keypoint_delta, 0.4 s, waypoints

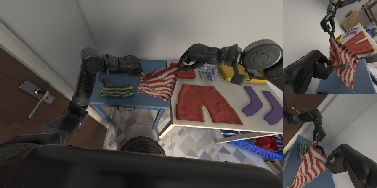R 173 288 331, -35 88 33, -79 -47 40, 0, tips 15 38 124, 19 52 125, 7 45 62, -11 43 55, -22 42 51. L -14 353 347, 35 91 22, -86 41 -30, 0, tips 14 -44 122, 17 -53 124, 7 -45 62, -10 -43 56, -22 -42 51. Base. Head 5 55. Camera 1373, 0 84 54, 100 0 0

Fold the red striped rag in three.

R498502472501501500501501500t502516494i500487495m499500500r500500500l500500500 L501513472500500500500500500t506473485i506529483m500500501r500500500l501501500
